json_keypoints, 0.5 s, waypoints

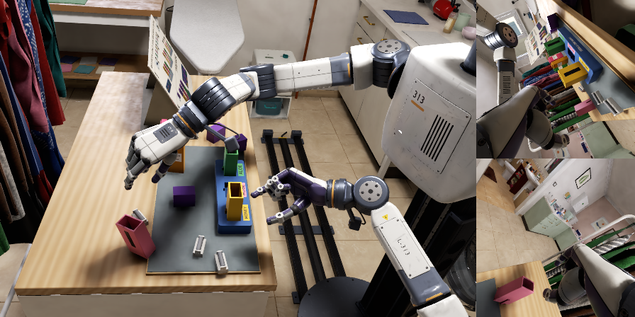R 730 -125 228, 37 -12 -92, 87 39 30, 33, tips 15 13 125, 15 80 126, 6 43 74, -10 41 66, -21 39 60. L 491 -25 180, 95 0 -32, 1 100 1, 44, tips 14 -6 124, 15 -87 125, 6 -43 74, -10 -40 66, -21 -39 59. Base. Camera 823 498 796, -34 -70 -62, -92 37 9
{"right": {"points": [685.7, -111.4, 338.6, 706.2, -135.8, 219.8, 752.9, -115.1, 235.7], "thumb": [15.2, 13.2, 124.8], "index": [15.1, 80.1, 125.6], "middle": [6.1, 43.2, 74.5], "ring": [-9.7, 40.6, 66.4], "little": [-20.9, 38.8, 59.7]}, "left": {"points": [377.5, -24.4, 218.6, 491.2, 7.1, 179.9, 490.7, -57.1, 179.4], "thumb": [14.4, -5.8, 124.4], "index": [14.8, -86.8, 125.4], "middle": [6.3, -43.3, 74.1], "ring": [-9.7, -40.0, 65.7], "little": [-21.4, -39.0, 59.5]}, "base": [0.0, 0.0, 0.000]}

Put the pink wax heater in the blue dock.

{"right": {"points": [734.0, -67.0, 249.6, 735.0, -135.7, 147.7, 777.2, -104.0, 140.6], "thumb": [15.3, 13.4, 124.8], "index": [15.0, 79.8, 125.7], "middle": [6.1, 43.6, 74.3], "ring": [-9.8, 40.8, 66.5], "little": [-21.5, 38.7, 59.5]}, "left": {"points": [377.6, -24.2, 218.7, 491.3, 7.1, 179.9, 490.8, -56.8, 179.4], "thumb": [14.3, -5.6, 124.4], "index": [14.7, -86.6, 125.4], "middle": [6.3, -43.9, 73.8], "ring": [-9.8, -40.0, 65.2], "little": [-21.2, -38.9, 59.5]}, "base": [-0.1, -0.2, 0.000]}
